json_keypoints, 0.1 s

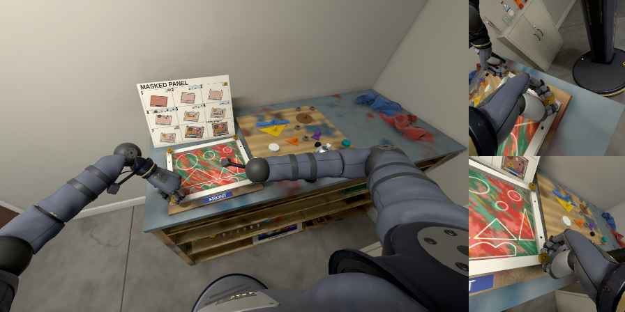R 472 -213 920, 0 0 -100, 83 -56 0, 15, tips 7 33 123, 25 63 125, 5 64 124, -10 40 59, -21 40 54. L 474 107 918, 0 0 -100, 56 83 0, 15, tips 24 -33 124, 23 -65 125, 5 -62 124, -10 -41 59, -21 -40 53. Base. Head -17 49. Camera 127 -23 1499, 63 -19 -76, -29 -96 0
{"right": {"points": [471.6, -213.2, 1039.7, 456.9, -202.8, 919.7, 486.1, -222.4, 919.6], "thumb": [7.0, 33.3, 122.8], "index": [24.8, 63.2, 125.1], "middle": [5.3, 63.7, 124.4], "ring": [-10.1, 40.0, 59.2], "little": [-21.4, 39.7, 53.6]}, "left": {"points": [474.9, 107.2, 1038.5, 484.1, 122.0, 918.4, 464.5, 93.0, 918.5], "thumb": [24.2, -33.2, 123.6], "index": [23.5, -64.6, 125.5], "middle": [5.4, -61.9, 124.3], "ring": [-9.8, -40.9, 58.5], "little": [-21.4, -40.4, 53.3]}, "base": [0.0, 0.0, 0.000], "head": [-0.296, 0.855]}

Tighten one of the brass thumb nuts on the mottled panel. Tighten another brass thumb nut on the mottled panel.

{"right": {"points": [471.4, -212.6, 1040.2, 462.7, -206.6, 920.2, 479.6, -218.2, 920.1], "thumb": [21.5, 51.2, 117.3], "index": [22.3, 53.7, 122.2], "middle": [5.8, 55.8, 121.4], "ring": [-10.1, 41.0, 57.2], "little": [-21.2, 40.5, 52.2]}, "left": {"points": [473.4, 107.9, 1039.2, 478.6, 116.3, 919.2, 467.3, 99.8, 919.2], "thumb": [10.7, -48.1, 118.1], "index": [22.5, -53.5, 122.0], "middle": [6.2, -56.2, 122.1], "ring": [-9.9, -41.6, 57.3], "little": [-21.4, -41.4, 51.3]}, "head": [-0.298, 0.855]}
